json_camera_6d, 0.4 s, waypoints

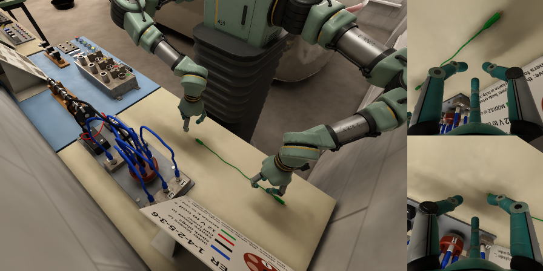R -58 -55 801, -12 53 84, 69 65 -31, 52, tips 0 -34 146, 29 17 147, -29 17 146. L 203 166 649, -13 59 80, 62 68 -40, 32, tips 0 24 147, 21 -12 146, -21 -12 147. Base. Camera 1535, 2 -60 -80
{"right": {"position": [-0.058, -0.055, 0.801], "rotation": [0.713, -0.540, 0.447, 0.691, 0.651, -0.314], "gripper": 0.052, "thumb": [0.000, -0.034, 0.146], "index": [0.029, 0.017, 0.147], "middle": [-0.029, 0.017, 0.146]}, "left": {"position": [0.203, 0.166, 0.649], "rotation": [0.775, -0.444, 0.450, 0.620, 0.676, -0.399], "gripper": 0.032, "thumb": [0.000, 0.024, 0.147], "index": [0.021, -0.012, 0.146], "middle": [-0.021, -0.012, 0.147]}, "base": [0.000, 0.000, 0.000]}

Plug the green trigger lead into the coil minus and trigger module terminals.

{"right": {"position": [-0.026, -0.041, 0.822], "rotation": [0.656, -0.596, 0.463, 0.739, 0.630, -0.237], "gripper": 0.052, "thumb": [0.000, -0.034, 0.146], "index": [0.029, 0.017, 0.147], "middle": [-0.029, 0.017, 0.146]}, "left": {"position": [0.282, 0.210, 0.659], "rotation": [0.947, -0.242, 0.210, 0.319, 0.764, -0.561], "gripper": 0.032, "thumb": [0.000, 0.024, 0.147], "index": [0.021, -0.012, 0.146], "middle": [-0.021, -0.012, 0.147]}, "base": [0.000, 0.000, 0.000]}
